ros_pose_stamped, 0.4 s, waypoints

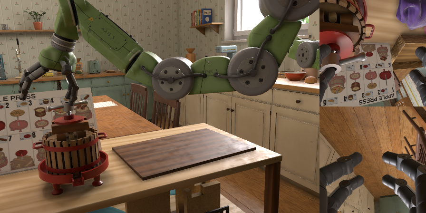R 548 -466 281, 36 -21 -91, 50 86 0, 26, tips 19 -21 146, 18 21 146, -18 21 147, -18 -21 146. L 588 553 299, 43 23 -87, 3 96 26, 113, tips 19 65 146, 18 -64 147, -18 -64 147, -18 64 147. Base. Camera -209 774 413, 77 -60 -21, -62 -78 -4
right_pose: {position: {x: 0.5482, y: -0.4660, z: 0.2809}, orientation: {x: 0.254, y: 0.944, z: -0.054, w: 0.205}}
right_gripper: {position: 0.0258}
right_thumb: {thumb_x: 0.0187, thumb_y: -0.0209, thumb_z: 0.1464}
right_index: {index_x: 0.0184, index_y: 0.0209, index_z: 0.1464}
right_middle: {middle_x: -0.0184, middle_y: 0.0209, middle_z: 0.1466}
right_ring: {ring_x: -0.0184, ring_y: -0.0210, ring_z: 0.1465}
left_pose: {position: {x: 0.5875, y: 0.5526, z: 0.2989}, orientation: {x: 0.043, y: 0.967, z: 0.127, w: 0.216}}
left_gripper: {position: 0.1131}
left_thumb: {thumb_x: 0.0185, thumb_y: 0.0648, thumb_z: 0.1465}
left_index: {index_x: 0.0184, index_y: -0.0643, index_z: 0.1468}
left_middle: {middle_x: -0.0184, middle_y: -0.0640, middle_z: 0.1467}
left_ring: {ring_x: -0.0184, ring_y: 0.0641, ring_z: 0.1465}
base: {forward: 0.0000, left: 0.0000, turn_left: 0.000}

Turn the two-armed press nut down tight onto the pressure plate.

right_pose: {position: {x: 0.5481, y: -0.4667, z: 0.2807}, orientation: {x: 0.247, y: 0.946, z: -0.052, w: 0.204}}
right_gripper: {position: 0.0261}
right_thumb: {thumb_x: 0.0187, thumb_y: -0.0207, thumb_z: 0.1471}
right_index: {index_x: 0.0184, index_y: 0.0216, index_z: 0.1471}
right_middle: {middle_x: -0.0184, middle_y: 0.0197, middle_z: 0.1464}
right_ring: {ring_x: -0.0184, ring_y: -0.0211, ring_z: 0.1464}
left_pose: {position: {x: 0.5788, y: 0.5668, z: 0.2984}, orientation: {x: -0.096, y: 0.949, z: 0.114, w: 0.279}}
left_gripper: {position: 0.1124}
left_thumb: {thumb_x: 0.0185, thumb_y: 0.0641, thumb_z: 0.1464}
left_index: {index_x: 0.0184, index_y: -0.0642, index_z: 0.1467}
left_middle: {middle_x: -0.0184, middle_y: -0.0636, middle_z: 0.1465}
left_ring: {ring_x: -0.0184, ring_y: 0.0637, ring_z: 0.1464}
base: {forward: 0.0002, left: 0.0007, turn_left: 0.000}
